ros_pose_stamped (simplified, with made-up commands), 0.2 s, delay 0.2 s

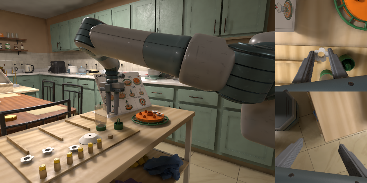R 584 -339 1007, 3 23 -97, 99 -11 0, 97. L 716 235 889, 0 0 -100, -87 -50 -1, 36. Base. Camera -95 614 1154, 82 -55 -17, -56 -83 0
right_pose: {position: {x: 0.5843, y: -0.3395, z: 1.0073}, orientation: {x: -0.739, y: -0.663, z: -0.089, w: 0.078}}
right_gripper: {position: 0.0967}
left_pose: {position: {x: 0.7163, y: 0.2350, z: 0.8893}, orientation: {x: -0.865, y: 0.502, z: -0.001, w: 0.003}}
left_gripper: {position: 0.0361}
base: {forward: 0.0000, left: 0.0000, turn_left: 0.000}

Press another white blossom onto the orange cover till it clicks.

right_pose: {position: {x: 0.5861, y: -0.3346, z: 1.0078}, orientation: {x: -0.739, y: -0.664, z: -0.086, w: 0.077}}
left_pose: {position: {x: 0.7179, y: 0.2394, z: 0.8868}, orientation: {x: -0.865, y: 0.501, z: -0.001, w: -0.001}}
left_gripper: {position: 0.0261}
base: {forward: -0.0058, left: -0.0126, turn_left: -0.001}
